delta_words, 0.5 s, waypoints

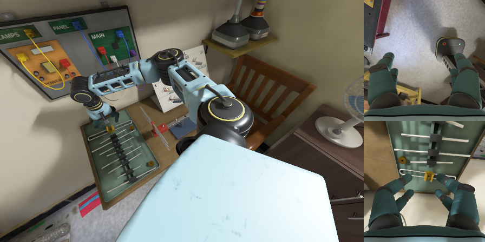R -358 490 383, -13 98 17, -76 1 -65, 45, tips 19 -31 131, 19 30 131, -19 30 131, -19 -31 131. L -408 304 -375, 0 100 0, 41 0 91, 112, tips 19 66 131, 19 -66 131, -19 -66 131, -19 66 131. Base. Head -66 52. Camera 1416, 0 79 62, 100 0 0

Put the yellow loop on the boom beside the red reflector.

R left 45 down 86 away 20 tipaway 1 cw 10 tipleft 2 open 1t500500500i500500500m500500500r500500500 L right 0 B500500500
